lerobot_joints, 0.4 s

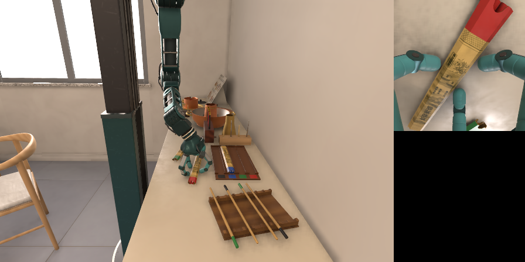R joints 85 -30 100 43 -64 90, 158 -111 3, 0 0 -100, -98 22 0, 52, tips 0 -34 140, 29 17 139, -30 17 140. Torso joints 833. Base. Camera 107 -855 460, 8 93 -35, 100 -8 1
{"j1.pos": 85.2, "j2.pos": -29.9, "j3.pos": 100.4, "j4.pos": 43.3, "j5.pos": -64.0, "j6.pos": 89.9, "grip.pos": 35, "thumb_x.pos": 0.0, "thumb_y.pos": -34.3, "thumb_z.pos": 139.7, "index_x.pos": 29.3, "index_y.pos": 16.9, "index_z.pos": 139.2, "middle_x.pos": -29.7, "middle_y.pos": 17.1, "middle_z.pos": 139.6, "t1.pos": 832.6, "forward.pos": 0.0, "left.pos": 0.0, "turn_left.pos": 0.0}

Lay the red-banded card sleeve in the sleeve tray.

{"j1.pos": 85.3, "j2.pos": -29.5, "j3.pos": 99.1, "j4.pos": 43.7, "j5.pos": -63.4, "j6.pos": 89.1, "grip.pos": 23, "thumb_x.pos": 0.0, "thumb_y.pos": -23.3, "thumb_z.pos": 136.7, "index_x.pos": 20.3, "index_y.pos": 11.9, "index_z.pos": 136.2, "middle_x.pos": -20.7, "middle_y.pos": 12.1, "middle_z.pos": 136.6, "t1.pos": 832.6, "forward.pos": -0.1, "left.pos": 0.0, "turn_left.pos": 0.0}
